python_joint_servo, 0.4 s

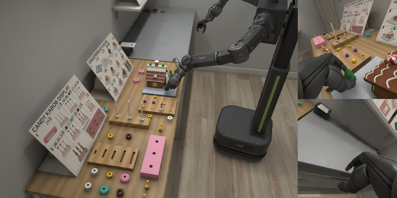R joints 98 38 -110 120 50 -81 105, 500 -116 163, 0 0 -100, 97 -26 0, 20, tips 13 17 105, 13 62 106, 5 36 62, -8 34 56, -18 33 50. L joints 55 76 -80 85 32 -56 133, 524 577 67, 47 -2 -88, -5 -100 0, 10, tips 13 -24 104, 13 -55 105, 6 -38 53, -9 -35 47, -18 -35 43. Torso joints 738. Base. Camera 108 1781 969, 32 -72 -62, -92 -40 -1
right.servo_j([1.702, 0.659, -1.914, 2.088, 0.881, -1.410, 1.826])
right.gripper.move(0.020)
right.move_thumb(0.013, 0.017, 0.105)
right.move_index(0.013, 0.062, 0.106)
right.move_middle(0.005, 0.036, 0.062)
right.move_ring(-0.008, 0.034, 0.056)
right.move_little(-0.018, 0.033, 0.050)
left.servo_j([0.957, 1.320, -1.389, 1.479, 0.563, -0.971, 2.322])
left.gripper.move(0.010)
left.move_thumb(0.013, -0.024, 0.104)
left.move_index(0.013, -0.055, 0.105)
left.move_middle(0.006, -0.038, 0.053)
left.move_ring(-0.009, -0.035, 0.047)
left.move_little(-0.018, -0.035, 0.043)
torso.move(0.738)
base.move(0.000, 0.000, 0.000)

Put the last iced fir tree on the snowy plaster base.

right.servo_j([1.701, 0.659, -1.915, 2.087, 0.878, -1.409, 1.827])
left.servo_j([0.959, 1.316, -1.402, 1.475, 0.556, -0.968, 2.332])
left.gripper.move(0.000)
left.move_thumb(0.015, -0.039, 0.100)
left.move_index(0.015, -0.040, 0.100)
left.move_middle(0.005, -0.037, 0.053)
left.move_ring(-0.009, -0.036, 0.047)
left.move_little(-0.018, -0.034, 0.044)
